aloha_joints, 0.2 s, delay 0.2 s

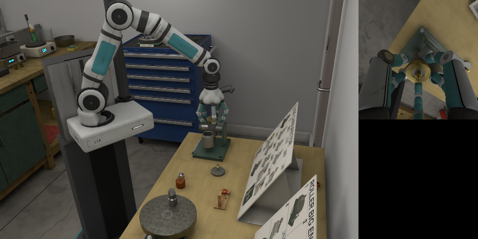R joints -62 20 110 0 50 129, 293 439 140, 0 0 -100, 39 -92 0, 59, tips 0 -38 147, 35 -12 147, 22 30 147, -22 31 147, -35 -13 147. Torso joints 675. Base. Camera 1330 -375 831, -75 47 -46, 55 83 -7
[-1.081, 0.351, 1.911, 0.003, 0.878, 2.251, 0.37, 0.000, -0.038, 0.147, 0.035, -0.012, 0.147, 0.022, 0.030, 0.147, -0.022, 0.031, 0.147, -0.035, -0.013, 0.147, 0.675, 0.000, 0.000, 0.000]

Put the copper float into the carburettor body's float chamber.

[-1.081, 0.342, 1.909, 0.003, 0.889, 2.253, 0.38, 0.000, -0.037, 0.147, 0.035, -0.011, 0.147, 0.022, 0.030, 0.147, -0.022, 0.031, 0.147, -0.035, -0.011, 0.147, 0.675, 0.000, 0.000, 0.000]
